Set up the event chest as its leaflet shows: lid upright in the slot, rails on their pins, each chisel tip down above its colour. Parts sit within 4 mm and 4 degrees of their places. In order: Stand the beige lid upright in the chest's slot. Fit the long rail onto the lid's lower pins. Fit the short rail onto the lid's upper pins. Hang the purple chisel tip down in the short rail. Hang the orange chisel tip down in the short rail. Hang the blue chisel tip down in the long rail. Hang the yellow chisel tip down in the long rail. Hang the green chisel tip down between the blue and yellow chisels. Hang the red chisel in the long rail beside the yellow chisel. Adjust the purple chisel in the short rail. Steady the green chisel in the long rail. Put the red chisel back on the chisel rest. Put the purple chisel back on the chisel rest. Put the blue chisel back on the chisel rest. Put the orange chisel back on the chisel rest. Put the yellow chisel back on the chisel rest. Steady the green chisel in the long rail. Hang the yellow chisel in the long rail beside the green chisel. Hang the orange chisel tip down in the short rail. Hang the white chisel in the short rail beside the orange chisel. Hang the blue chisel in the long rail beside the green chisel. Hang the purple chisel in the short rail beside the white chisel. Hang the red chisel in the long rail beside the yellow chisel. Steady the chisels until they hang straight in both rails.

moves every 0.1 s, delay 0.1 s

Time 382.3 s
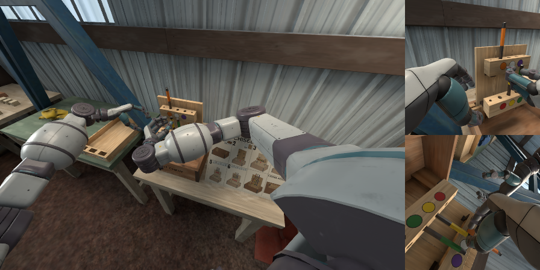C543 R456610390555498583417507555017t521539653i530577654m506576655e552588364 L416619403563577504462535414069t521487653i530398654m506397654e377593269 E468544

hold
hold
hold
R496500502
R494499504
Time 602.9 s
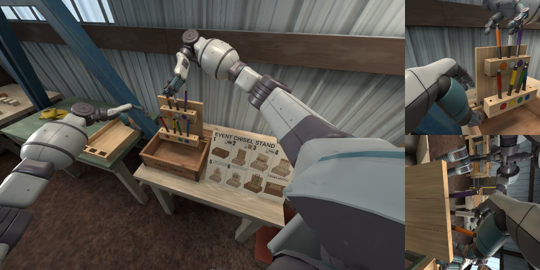C543 R459575413428568487519502402064t522516653i529600655m506600655e563561370 L416619403563577504462535414069t521487653i530398654m506397654e377593269 E468544

hold
hold
hold
hold
hold
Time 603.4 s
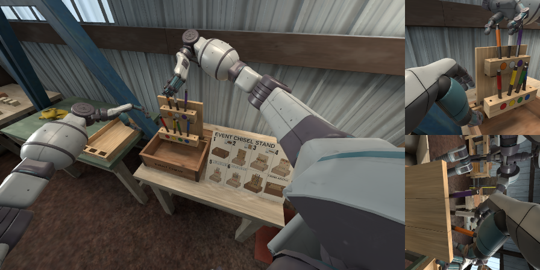C543 R459575413428568487519502402064t522516653i529600655m506600655e563561370 L416619403563577504462535414069t521487653i530398654m506397654e377593269 E468544

hold
hold
hold
hold
hold
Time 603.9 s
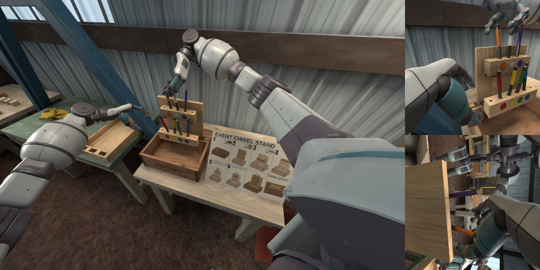C543 R459575413428568487519502402064t522516653i529600655m506600655e563561370 L416619403563577504462535414069t521487653i530398654m506397654e377593269 E468544

hold
hold
hold
hold
hold
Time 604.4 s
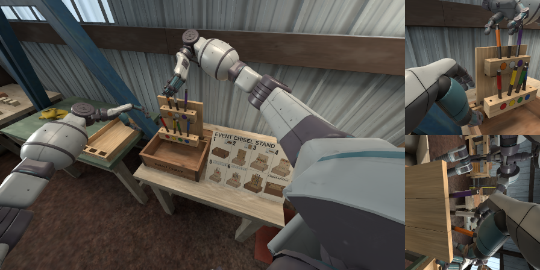C543 R459575413428568487519502402064t522516653i529600655m506600655e563561370 L416619403563577504462535414069t521487653i530398654m506397654e377593269 E468544

hold
hold
hold
hold
hold
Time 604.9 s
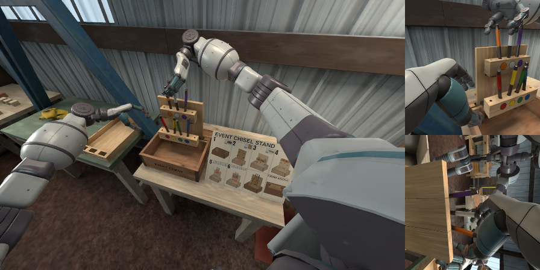C543 R459575413428568487519502402064t522516653i529600655m506600655e563561370 L416619403563577504462535414069t521487653i530398654m506397654e377593269 E468544

hold
hold
hold
hold
hold
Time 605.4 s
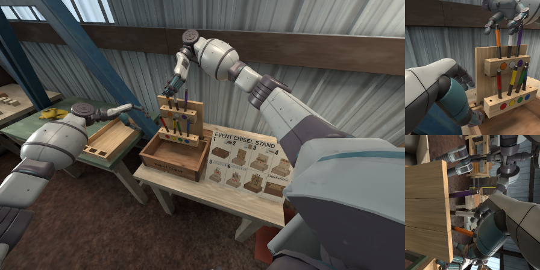C543 R459575413428568487519502402064t522516653i529600655m506600655e563561370 L416619403563577504462535414069t521487653i530398654m506397654e377593269 E468544

hold
hold
hold
hold
hold
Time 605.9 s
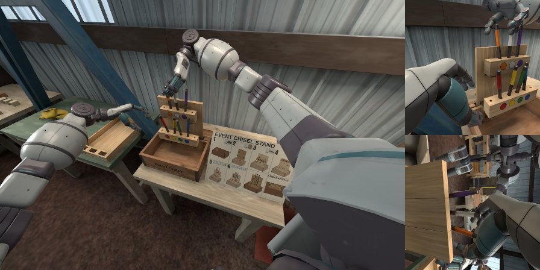C543 R459575413428568487519502402064t522516653i529600655m506600655e563561370 L416619403563577504462535414069t521487653i530398654m506397654e377593269 E468544

hold
hold
hold
hold
hold
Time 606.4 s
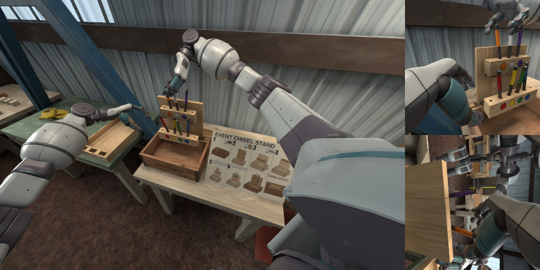C543 R459575413428568487519502402064t522516653i529600655m506600655e563561370 L416619403563577504462535414069t521487653i530398654m506397654e377593269 E468544

hold
hold
hold
hold
hold
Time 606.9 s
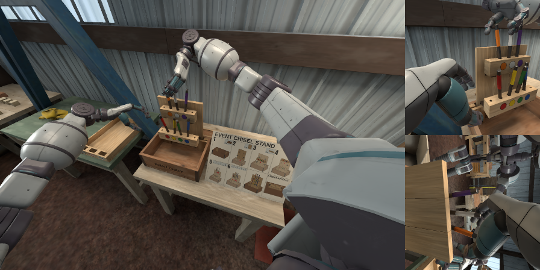C543 R459575413428568487519502402064t522516653i529600655m506600655e563561370 L416619403563577504462535414069t521487653i530398654m506397654e377593269 E468544

hold
hold
hold
hold
hold
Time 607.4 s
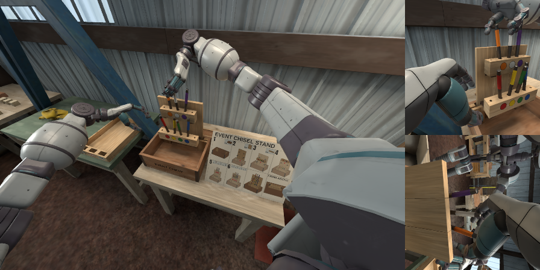C543 R459575413428568487519502402064t522516653i529600655m506600655e563561370 L416619403563577504462535414069t521487653i530398654m506397654e377593269 E468544

hold
hold
hold
hold
hold
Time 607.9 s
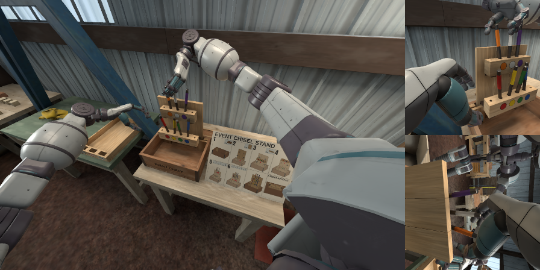C543 R459575413428568487519502402064t522516653i529600655m506600655e563561370 L416619403563577504462535414069t521487653i530398654m506397654e377593269 E468544

hold
hold
hold
hold
hold
hold
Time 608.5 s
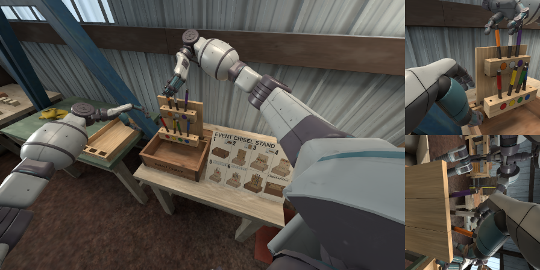C543 R459575413428568487519502402064t522516653i529600655m506600655e563561370 L416619403563577504462535414069t521487653i530398654m506397654e377593269 E468544

hold
hold
hold
hold
hold
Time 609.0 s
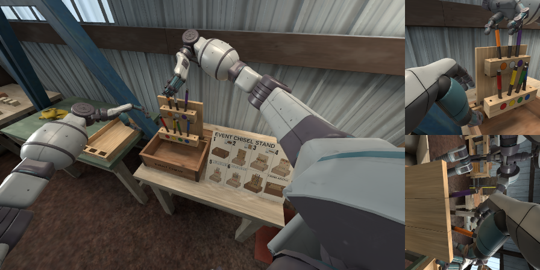C543 R459575413428568487519502402064t522516653i529600655m506600655e563561370 L416619403563577504462535414069t521487653i530398654m506397654e377593269 E468544

hold
hold
hold
hold
hold
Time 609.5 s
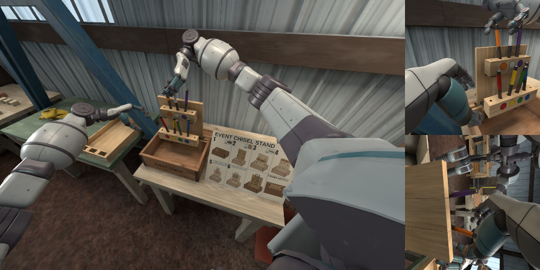C543 R459575413428568487519502402064t522516653i529600655m506600655e563561370 L416619403563577504462535414069t521487653i530398654m506397654e377593269 E468544

hold
hold
hold
hold
hold
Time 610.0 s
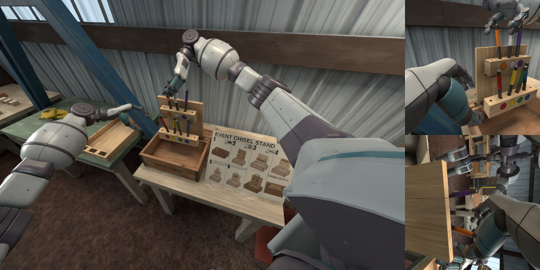C543 R459575413428568487519502402064t522516653i529600655m506600655e563561370 L416619403563577504462535414069t521487653i530398654m506397654e377593269 E468544

hold
hold
hold
hold
hold
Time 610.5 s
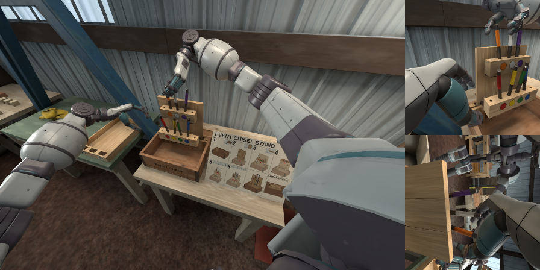C543 R459575413428568487519502402064t522516653i529600655m506600655e563561370 L416619403563577504462535414069t521487653i530398654m506397654e377593269 E468544

hold
hold
hold
hold
hold
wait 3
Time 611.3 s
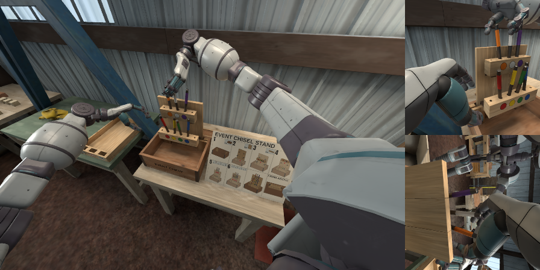C543 R459575413428568487519502402064t522516653i529600655m506600655e563561370 L416619403563577504462535414069t521487653i530398654m506397654e377593269 E468544

hold
hold
hold
hold
hold
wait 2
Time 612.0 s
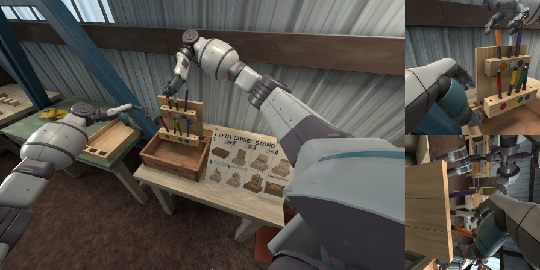C543 R459575413428568487519502402064t522516653i529600655m506600655e563561370 L416619403563577504462535414069t521487653i530398654m506397654e377593269 E468544

hold
hold
hold
R499495499500500498500t500497500i500502500m500502500
R499488498500500497500t500494500i500506500m500506500
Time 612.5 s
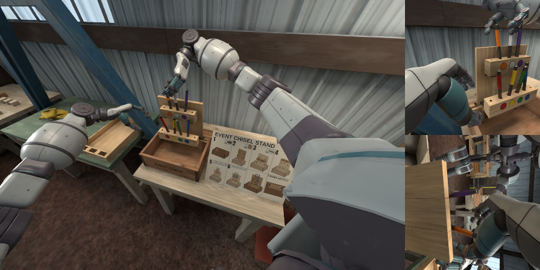C543 R459575413428568487519501402064t522516653i529600655m506600655e563561370 L416619403563577504462535414069t521487653i530398654m506397654e377593269 E468544

R498482497500500497500t500491500i500509500m500509500
R499480495t500490500i500510500m500510500
R501485492500499500500m500506500
R504492490500498500500
R505500490500498500500e509500499
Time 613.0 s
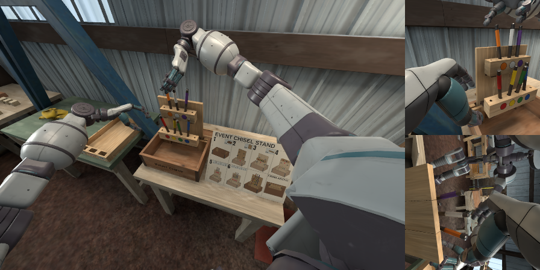C543 R459567410430570487520501402087t521504653i530612655m506612655e562558371 L416619403563577504462535414069t521487653i530398654m506397654e377593269 E468544

R504505492e510502499
R502511495e508505498
R501516497e505508498
R501515498
R501513499
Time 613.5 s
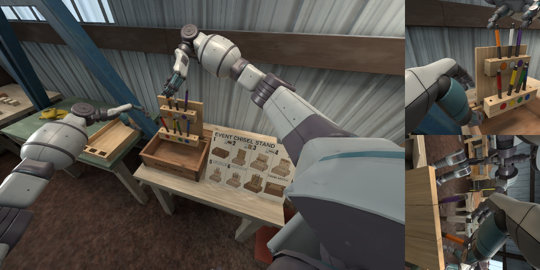C543 R460572407430570486521501402088t521504653i530612655m506612655e566560370 L416619403563577504462535414069t521487653i530398654m506397654e377593269 E468544

R501510499
R500506499
hold
R500501500
hold
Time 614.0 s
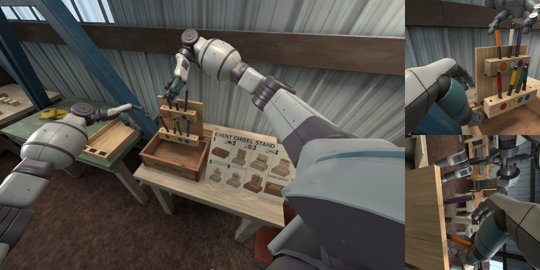C543 R460576407430570486521501402088t521504653i530612655m506612655e567562370 L416619403563577504462535414069t521487653i530398654m506397654e377593269 E468544

hold
R500499499
R501499497
R503499493
R505500490
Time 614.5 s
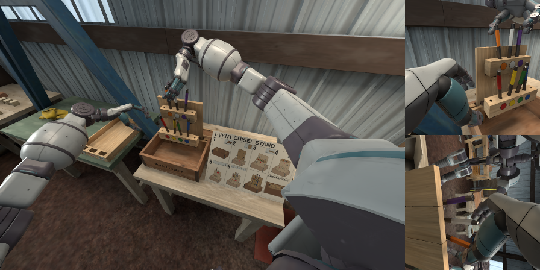C543 R461576406430570486521501402088t521504653i530612655m506612655e567562370 L416619403563577504462535414069t521487653i530398654m506397654e377593269 E468544

R505500489
R504501491
R503501494
R501500497
hold
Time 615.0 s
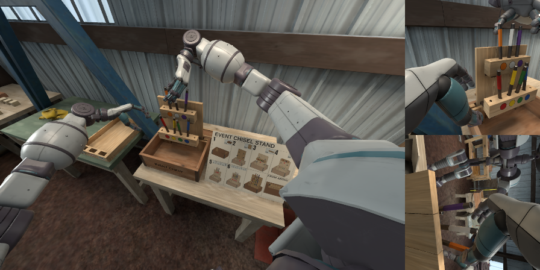C543 R462576402430570486521501402088t521504653i530612655m506612655e572564369 L416619403563577504462535414069t521487653i530398654m506397654e377593269 E468544

hold
hold
hold
hold
hold
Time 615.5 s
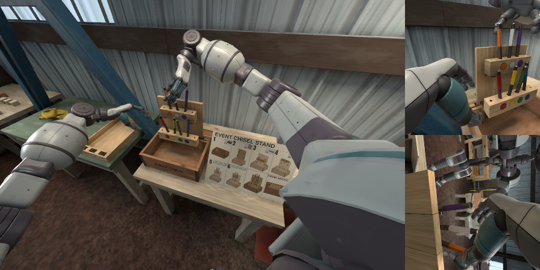C543 R462576401430570486521501402088t521504653i530612655m506612655e572564369 L416619403563577504462535414069t521487653i530398654m506397654e377593269 E468544

hold
hold
hold
hold
hold
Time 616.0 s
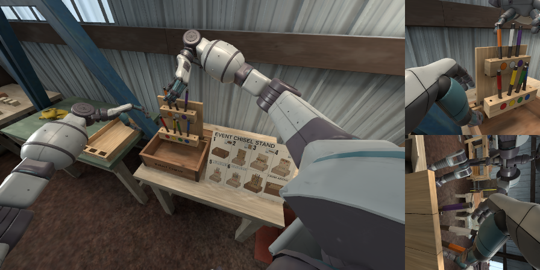C543 R462576401430570486521501402088t521504653i530612655m506612655e572564369 L416619403563577504462535414069t521487653i530398654m506397654e377593269 E468544

hold
hold
hold
hold
hold
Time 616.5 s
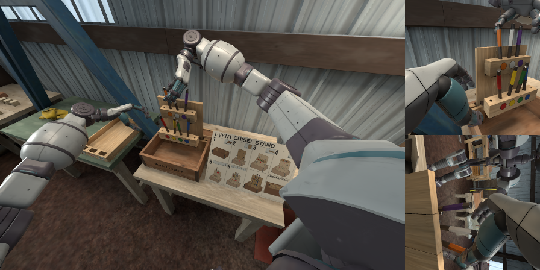C543 R462576401430570486521501402088t521504653i530612655m506612655e572564369 L416619403563577504462535414069t521487653i530398654m506397654e377593269 E468544

hold
hold
hold
hold
hold
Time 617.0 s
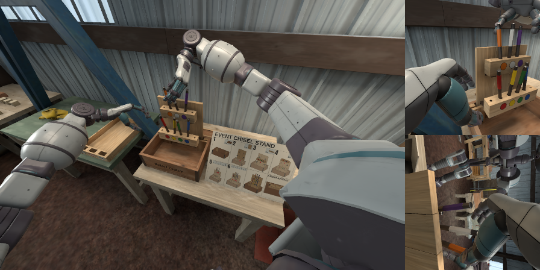C543 R462576401430570486521501402088t521504653i530612655m506612655e572564369 L416619403563577504462535414069t521487653i530398654m506397654e377593269 E468544

hold
hold
hold
hold
hold
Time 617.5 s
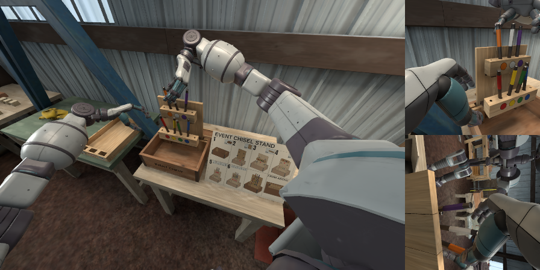C543 R462576401430570486521501402088t521504653i530612655m506612655e572564369 L416619403563577504462535414069t521487653i530398654m506397654e377593269 E468544

hold
R499500502
R498500504
R497499507
R496498508e493494503
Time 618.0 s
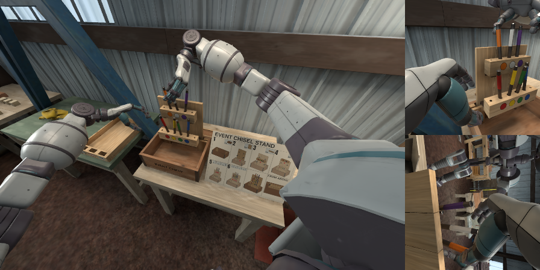C543 R462575403430570486521501402088t521504653i530612655m506612655e570563369 L416619403563577504462535414069t521487653i530398654m506397654e377593269 E468544

R495496509
R495495509
R496492507
R498492505
R499494503
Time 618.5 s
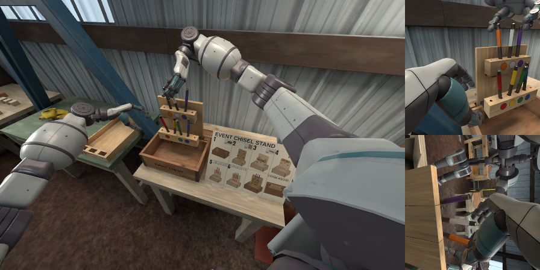C543 R460573406430570485521501402088t521504653i530612655m506612655e567561370 L416619403563577504462535414069t521487653i530398654m506397654e377593269 E468544

R500496501
R500498500
hold
hold
R500495500
R500489500
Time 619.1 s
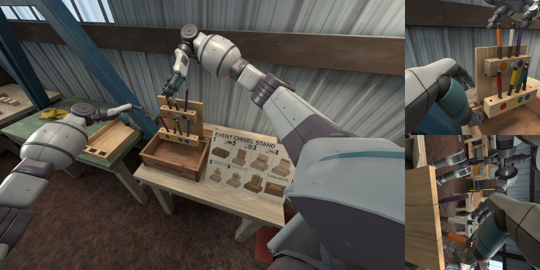C543 R460571407430570486521501402088t521504653i530612655m506612655e566560370 L416619403563577504462535414069t521487653i530398654m506397654e377593269 E468544

R500481499500501500500
R500478498500503500500
R500481496499507500500e511492499
R501487495499511499500
R502493493499516499500
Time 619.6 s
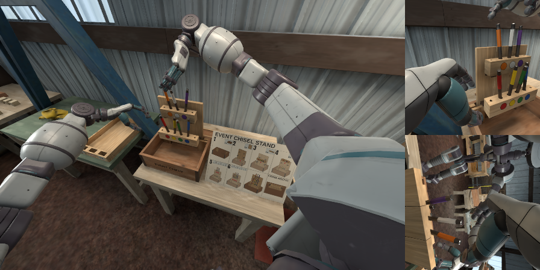C543 R460562406430570490515500401088t521504653i530612655m506612655e567557371 L416619403563577504462535414069t521487653i530398654m506397654e377593269 E468544

R502498492499518500500
R502501491498519500500
R501500491498520500500
R501500491498520500500e534500491
R501501491498520500500
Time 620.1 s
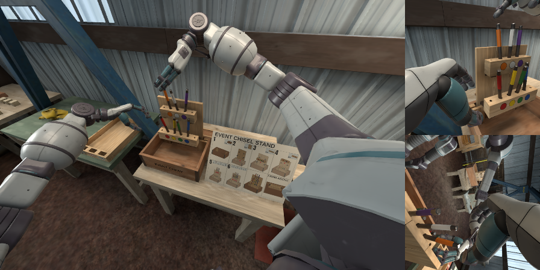C543 R460561403431572511482498402088t521504653i530612655m506612655e581558367 L416619403563577504462535414069t521487653i530398654m506397654e377593269 E468544

R501500491498519499500
R501499491499519499500
R501500491499520500500
R500501491498520500500
R500501492498520499500
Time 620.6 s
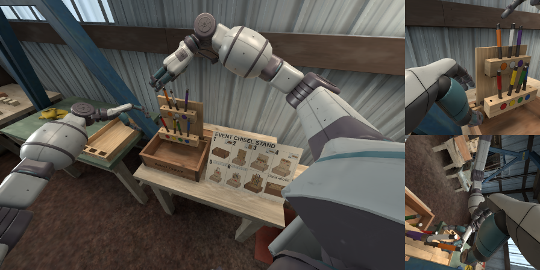C543 R461562399441574532449497414088t521504653i530612655m506612655e596557362 L416619403563577504462535414069t521487653i530398654m506397654e377593269 E468544

R500500492499519499500e518489492
R499500491499519499500e517488493
R500499491499519500500
R499502491498519499500
R499500492499519499500
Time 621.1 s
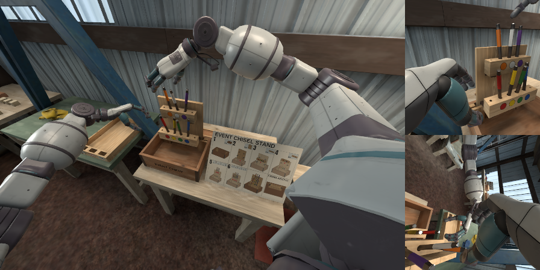C543 R461562396456576548423496436088t521504653i530612655m506612655e604552359 L416620403563577504462535414069t521487653i530398654m506397654e377593269 E468544

R498499492499519499500
R499500492499520500500
R499501491498520499500
R499499492498519499500
R498499492498519499500e491493505
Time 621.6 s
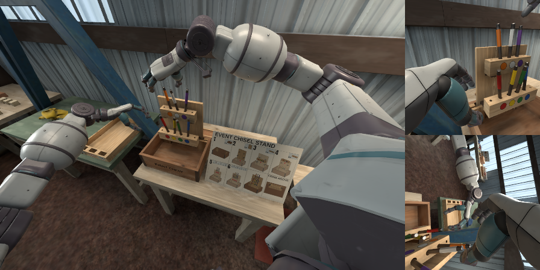C543 R461562392477578558406497467088t521504653i530612655m506612655e605549359 L416619403563577504462535414069t521487653i530398654m506397654e377593269 E468544

R498501493499519499500
R498500493499520499500
R499501493499520499500
R498500493499520499500
R498499493499519499500
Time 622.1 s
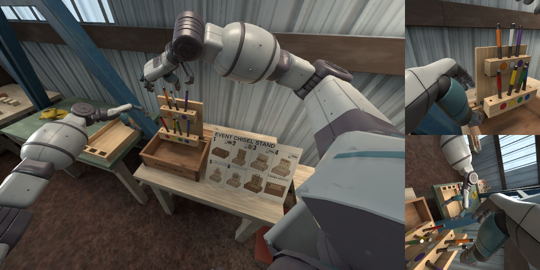C543 R462563389499580560400498501088t521504653i530612655m506612655e598547362 L416619403563577504462535414069t521487653i530398654m506397654e377593269 E468544

R498499493498519499500
R499500494499517499500
R499500495499513499500e481494507
R499500497499509499500e486494505
R500500499500505499500
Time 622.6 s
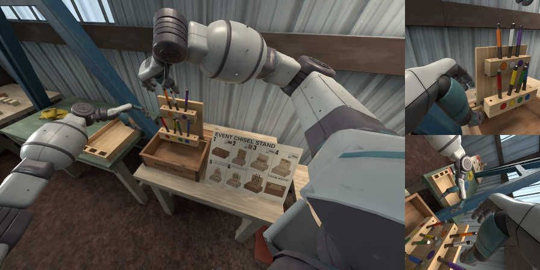C543 R462562386517581556404499529088t521504653i530612655m506612655e587545366 L416619403563577504462535414069t521487653i530398654m506397654e377593269 E468544

hold
hold
hold
R500500500
R499501500
R498506499502500499500
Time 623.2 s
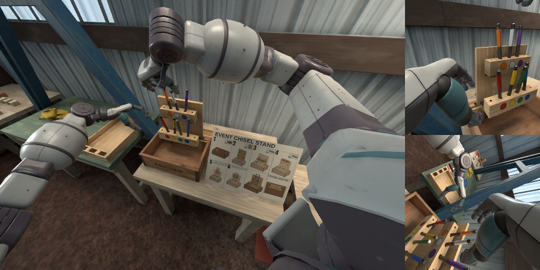C543 R462562386519581556405500532088t521504653i530612655m506612655e585544367 L416619403563577504462535414069t521487653i530398654m506397654e377593269 E468544

R497513497506499498500
R495523495511498497500
R493532494515498496500
R492538493518497495500
R491540493519497495500e487520502
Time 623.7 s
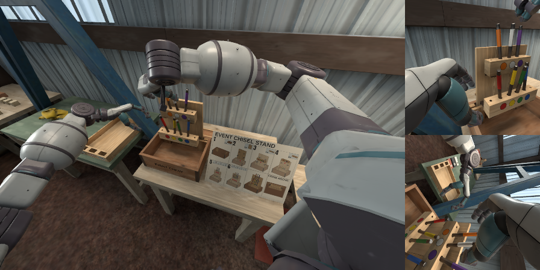C543 R460572384521570569405500530088t521504653i530612655m506612655e582548368 L416619403563577504462535414069t521487653i530398654m506397654e377593269 E468544

R491541493519497495500e485520501
R491542493519497494500e483523501
R492542492520497494500e482526500
R492542493520497494500e482527500
R492542494519497495500e482527499
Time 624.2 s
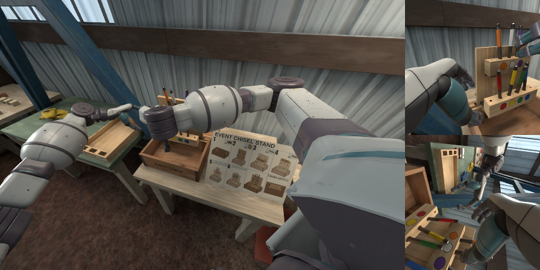C543 R455592382523540589403500525088t521504653i530612655m506612655e575560369 L416619403563577504462535414069t521487653i530398654m506397654e377593269 E468544

R492543497518497495500e483527498
R494545501518498496500e485527496
R495546504517499496500e486526495
R497545507514499497500e488524495
R498542509512499497500e490521495
